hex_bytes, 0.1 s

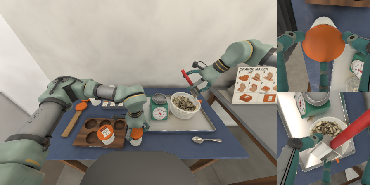R 298 319 428, -38 89 27, 68 7 73, 88, tips 0 -11 147, 67 40 145, -53 42 145. L -17 464 243, -1 100 1, -51 -1 86, 77, tips 0 47 146, 41 -23 147, -40 -23 146. Base. Head 0 40. Camera 1368, 0 65 76, 100 0 0

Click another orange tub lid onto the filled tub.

8008008008008008007B48008008008008008008008008007FB80082D8008008008F2800800800800800800800800800800800800800800
